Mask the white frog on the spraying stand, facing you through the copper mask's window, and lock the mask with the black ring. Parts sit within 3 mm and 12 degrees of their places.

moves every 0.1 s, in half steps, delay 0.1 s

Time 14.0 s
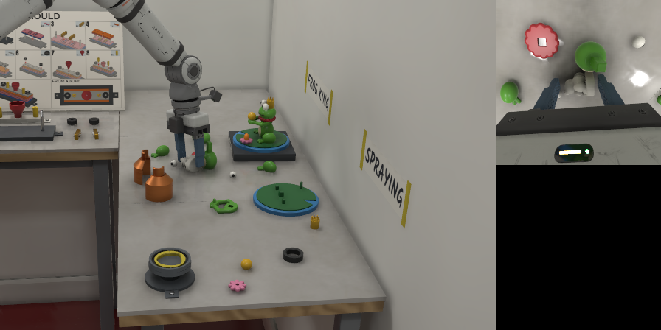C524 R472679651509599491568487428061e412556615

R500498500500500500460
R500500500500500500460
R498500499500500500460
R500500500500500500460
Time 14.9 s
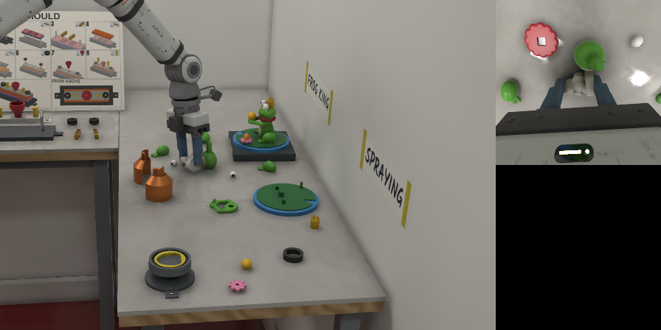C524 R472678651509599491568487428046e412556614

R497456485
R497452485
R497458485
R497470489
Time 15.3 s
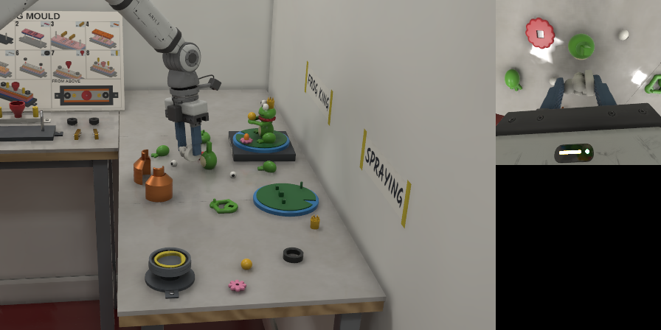C524 R471670648509599491568487428046e409550611

R499484493499500502500
hold
hold
hold
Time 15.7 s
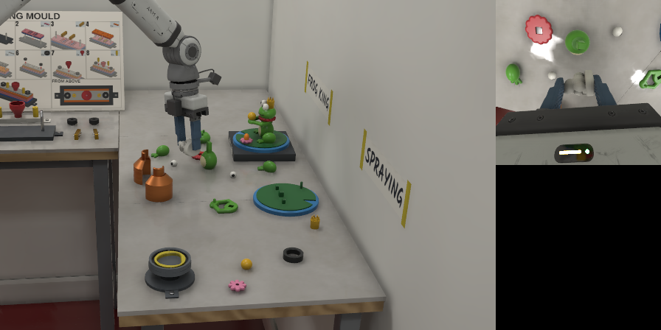C524 R471666646509599490568487428046e408547610

hold
R502496483500508500500
R506492460500520500500
R513492425500538500500
R517494398500554500500
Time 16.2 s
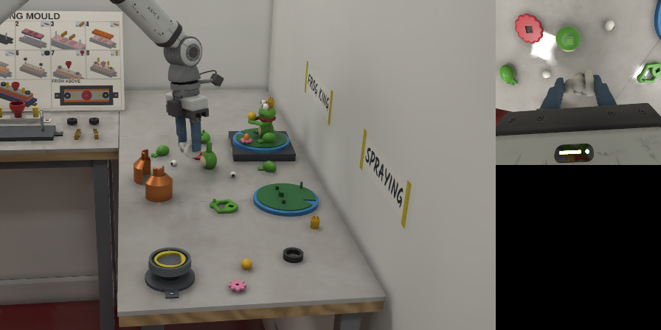C524 R472666642508599490562487422046e409546608

R522498378500562500500
R522500371500564500500
R521506368500564500500
R523508369500564500500
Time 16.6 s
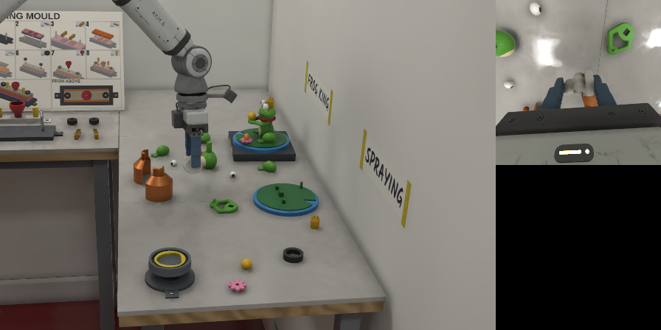C524 R476665617503599488524487404046e412543597

R523514369498564499500
R522520375498562499500
R519528392498548499500
R516532415500530500500
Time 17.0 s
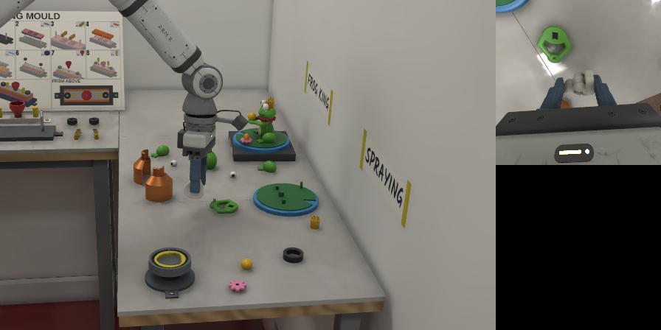C524 R481669592498599487481487403046e418543584

R511532447500514500500
R504530471
R501518489
hold
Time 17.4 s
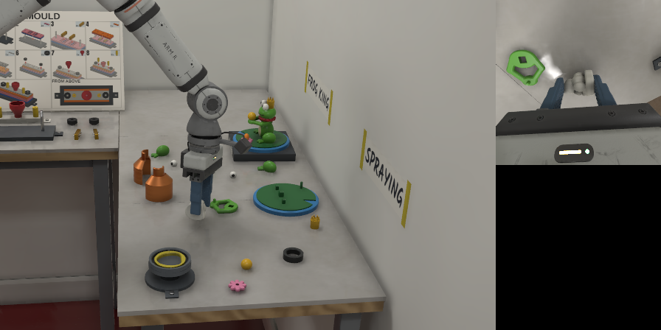C524 R482675582496599488472487405046e422547577

hold
hold
R500498500
hold
hold
R500498500
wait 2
R500502500
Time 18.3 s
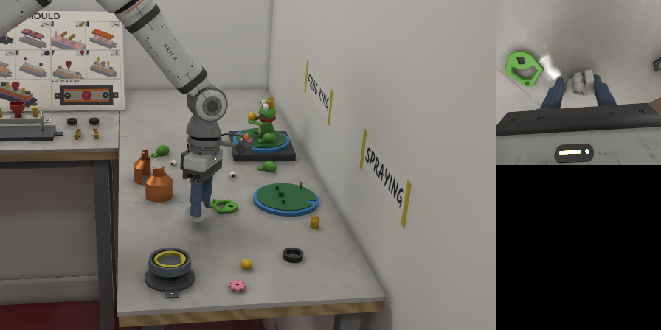C524 R483675582496599488472487405046e423547577

R500506500
R500510500
R500510500
R500510500
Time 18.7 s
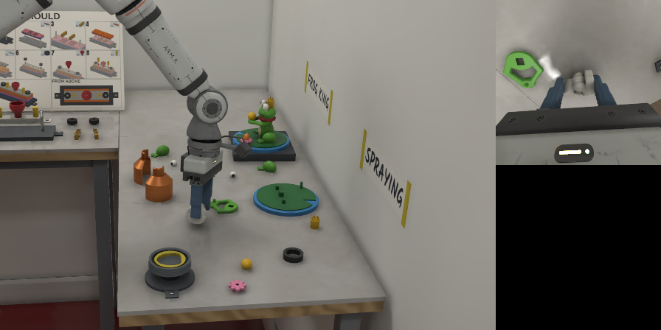C524 R483677582496599488472487405046e423548577

R500510500
R500510500
R498510499
R498510499
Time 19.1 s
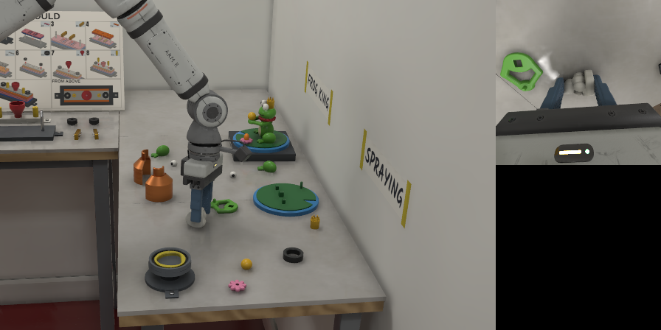C524 R483679582496599488472487405046e424549577

R498514499
R500500500
hold
hold
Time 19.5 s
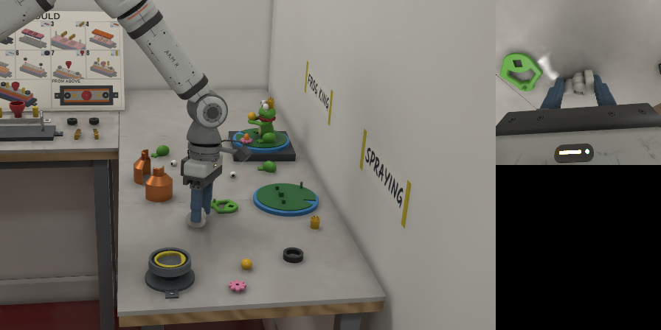C524 R483679582496599487472487405046e425550578

hold
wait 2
R498500499500500500515
hold
hold
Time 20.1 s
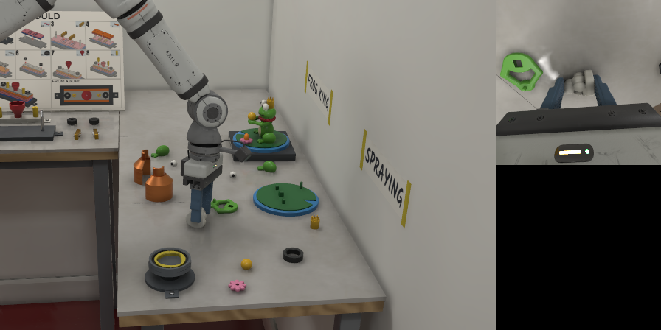C524 R483679582496599488472487405046e424549578

hold
hold
hold
R500496500
R499490502
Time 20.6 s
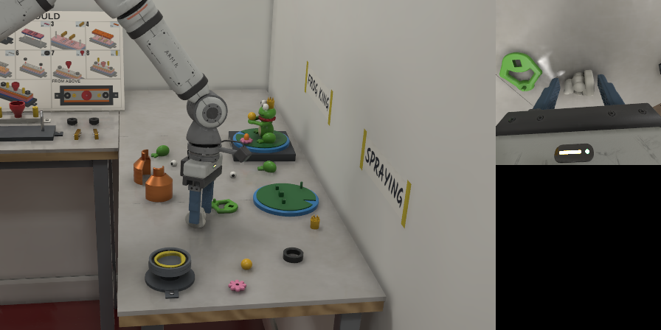C524 R482679582496599488472487405061e424549577

R501478503
R500464504
R502452505
R502448505
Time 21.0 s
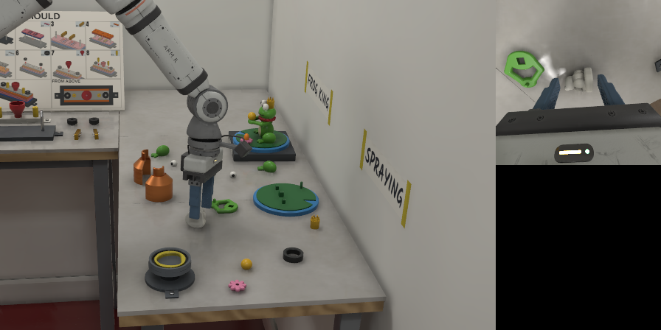C524 R483676582496599488472487405061e423547577

R502452505
R500462504497506501500
R498472504495514502500
R498480504490528501500
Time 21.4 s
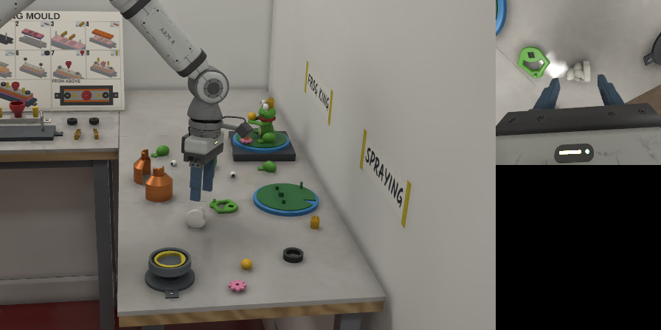C524 R483666583496599487471487405061e419542577

R498486504486540501500
R495492504482550499500
R497496505477554497500
R498500504475554496500
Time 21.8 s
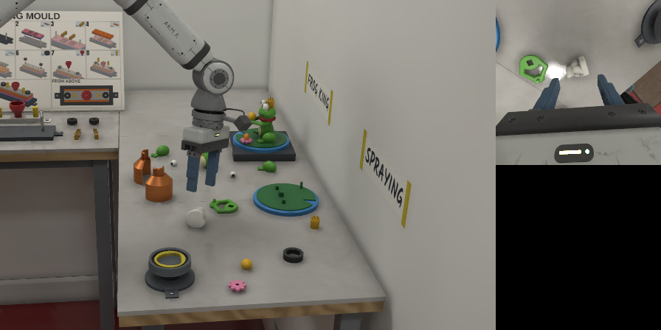C524 R482663584492598481452480414061e419543580

R498502504474554493500
R498504504473556490500
R499502502472556485500
R501504503470554484500
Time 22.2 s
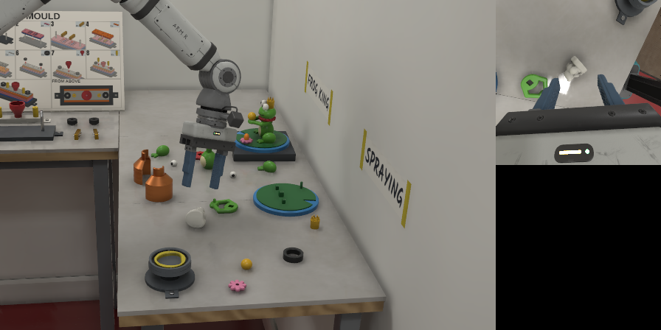C524 R482663585485593467421469447061e421547584

R501506503469552481500
R501508503468552478500
R503510504469550474500
R503512504468548471500
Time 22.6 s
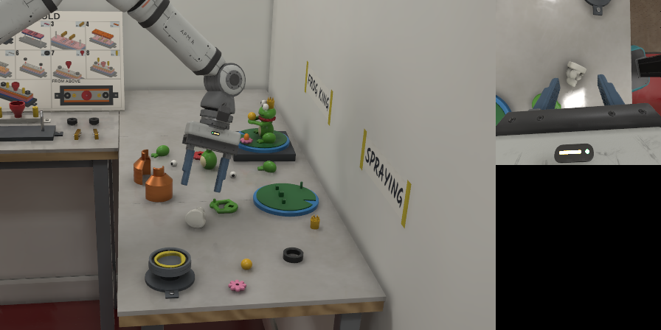C524 R482664585482587454405473486061e424553589

R504516505468544471500
R503518504473538474500
R501522503481528481500
R502520501489516487500
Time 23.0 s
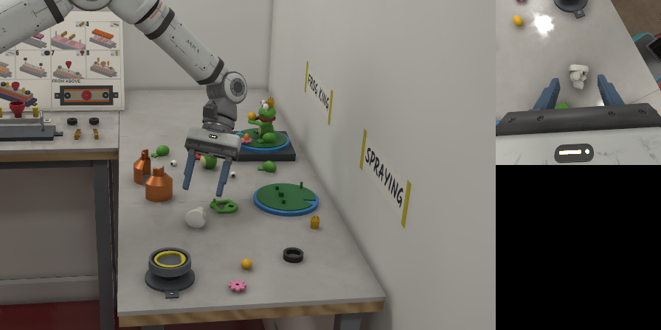C524 R483667586482579441402492520061e426560594

R500518500495508493500
R500510500497502496500
hold
hold
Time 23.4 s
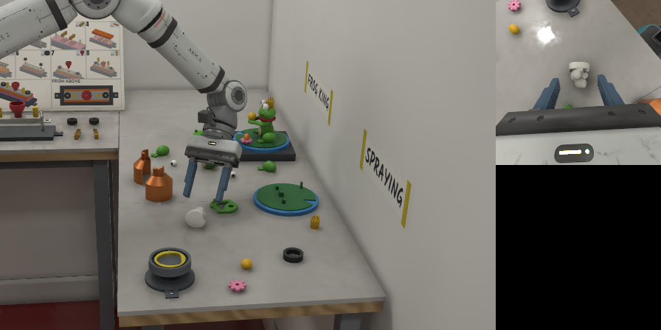C524 R483671586482577438404500528061e428564596

R497506494
R495514488
R493524480500502500500
R492530477
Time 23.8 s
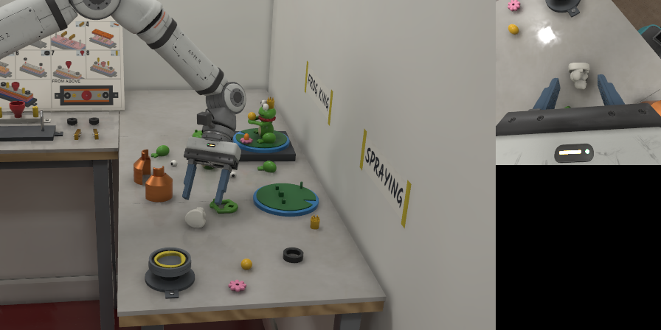C524 R482672585482577438404500528061e428564596

R491532475
R493530476
R493524480
R494516486
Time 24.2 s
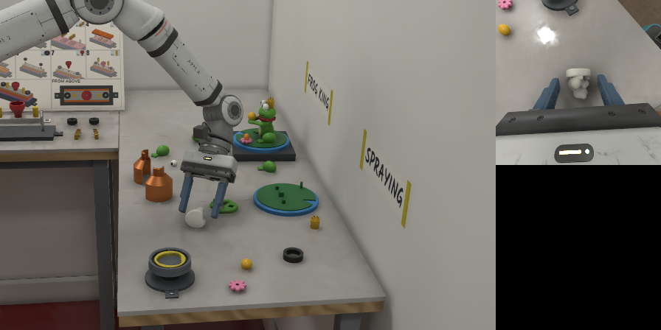C524 R481678581482577438404500529061e430566594

R499508493
hold
R500500500
R499498502500500500460
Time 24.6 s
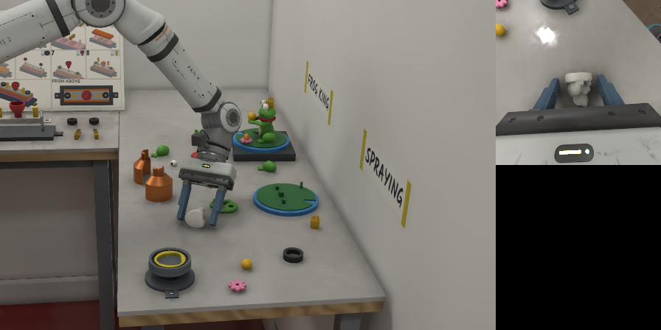C524 R480680579482577438404500529061e430567593

R499498502500500500460
R500498500500500500460
R500500500500500500460
R500500500500500500460
